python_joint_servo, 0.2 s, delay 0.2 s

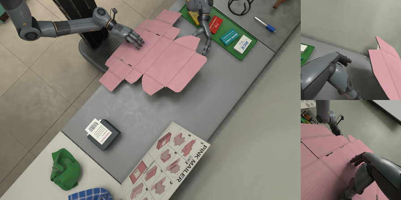R joints -4 25 -67 89 -81 -56 106, 396 6 5, 61 2 -80, 78 15 60, 96, tips 17 -13 122, 29 106 123, 6 107 125, -18 107 121. L joints 46 37 -83 39 20 42 122, 690 168 80, 0 -90 -43, -100 1 -1, 96, tips 17 13 122, 29 -106 123, 6 -106 125, -18 -107 121. Torso joints 805. Base. Camera 767 -300 1011, -8 11 -99, 77 64 1
right.servo_j([-0.071, 0.436, -1.172, 1.559, -1.415, -0.969, 1.846])
right.gripper.move(0.096)
right.move_thumb(0.017, -0.013, 0.122)
right.move_index(0.029, 0.106, 0.123)
right.move_middle(0.006, 0.107, 0.125)
right.move_ring(-0.018, 0.107, 0.121)
left.servo_j([0.802, 0.653, -1.446, 0.672, 0.344, 0.725, 2.123])
left.gripper.move(0.096)
left.move_thumb(0.017, 0.013, 0.122)
left.move_index(0.029, -0.106, 0.123)
left.move_middle(0.006, -0.106, 0.125)
left.move_ring(-0.018, -0.107, 0.121)
torso.move(0.805)
base.move(0.000, 0.000, 0.000)

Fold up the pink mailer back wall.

right.servo_j([-0.069, 0.436, -1.171, 1.557, -1.416, -0.968, 1.850])
left.servo_j([0.786, 0.504, -1.389, 0.631, 0.402, 0.717, 2.085])
left.move_middle(0.006, -0.107, 0.125)
